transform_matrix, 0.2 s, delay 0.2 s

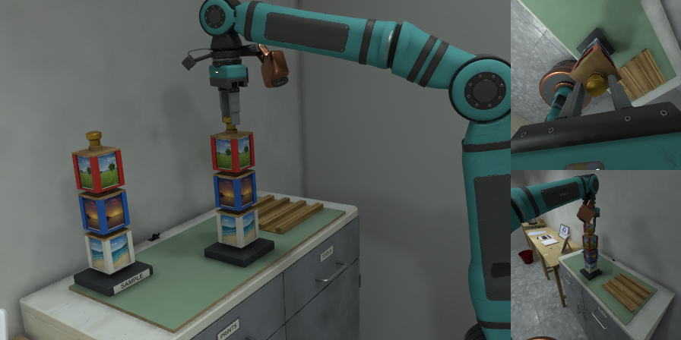R 649 -61 347, 0 0 -100, 64 -77 0, 41. Camera 312 1012 520, 25 -93 -26, -97 -24 -6
matrix: 0.772 0.636 -0.005 0.649 0.636 -0.772 -0.003 -0.061 -0.005 -0.001 -1.000 0.347; gripper: 0.041

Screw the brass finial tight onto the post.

matrix: 0.075 0.997 -0.001 0.650 0.997 -0.075 0.000 -0.060 0.000 -0.001 -1.000 0.347
